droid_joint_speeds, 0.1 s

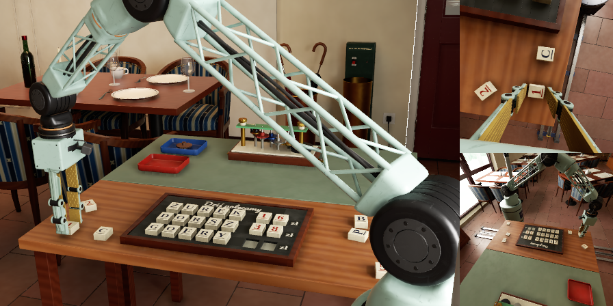R joints 20 53 76 0 51 -22, 911 -323 34, 0 0 -100, -4 100 0, 56. Torso joints 12. Base. Camera 79 854 690, 29 -90 -33, -95 -30 -2

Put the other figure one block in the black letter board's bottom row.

[0.00, 0.00, 0.00, 0.00, 0.00, 0.00, 0.81, 0.000, 0.000, 0.000, 0.00]
